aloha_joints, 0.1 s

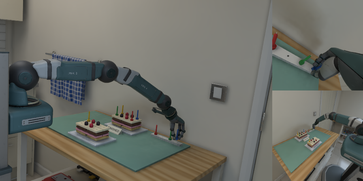R joints 20 80 41 20 -5, 805 -254 56, 2 -6 -100, 96 -27 4, 12, tips 15 33 124, 24 60 125, 7 60 126. Torso joints 721. Base. Camera -469 -996 572, 76 63 -19, 65 -75 10
[0.344, 1.391, 0.711, 0.351, -0.088, 0.12, 0.015, 0.033, 0.124, 0.024, 0.060, 0.125, 0.007, 0.060, 0.126, 0.721, 0.000, 0.000, 0.000]

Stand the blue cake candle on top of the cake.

[0.348, 1.207, 1.048, 0.201, -0.091, 0.00, 0.015, 0.036, 0.124, 0.024, 0.058, 0.125, 0.007, 0.059, 0.125, 0.721, 0.000, 0.000, 0.000]
